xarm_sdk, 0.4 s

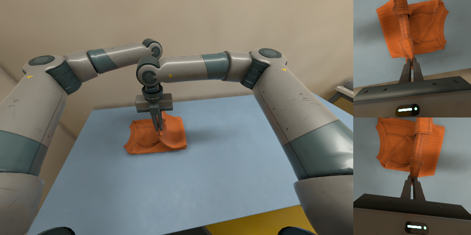R 480 80 1010, 0 0 -100, 10 -99 0, 7. L 691 104 1011, 0 0 -100, -10 99 0, 7. Base. Head 0 45. Camera 138 1 1419, 70 0 -71, 0 -100 0
right.set_servo_cartesian([480.0, 80.1, 1010.0, 179.9, -0.1, 5.8])
right.set_gripper_position(48)
left.set_servo_cartesian([690.9, 103.9, 1010.8, -179.9, 0.1, -174.2])
left.set_gripper_position(49)
base.move(0.0, 0.0, 0.0)
head.move(0.0, 44.9)

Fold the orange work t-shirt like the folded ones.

right.set_servo_cartesian([475.6, 114.2, 981.6, 180.0, -0.1, 5.7])
right.set_gripper_position(45)
left.set_servo_cartesian([686.8, 138.3, 982.1, -180.0, 0.1, -174.3])
left.set_gripper_position(44)
base.move(0.0, 0.1, 0.0)
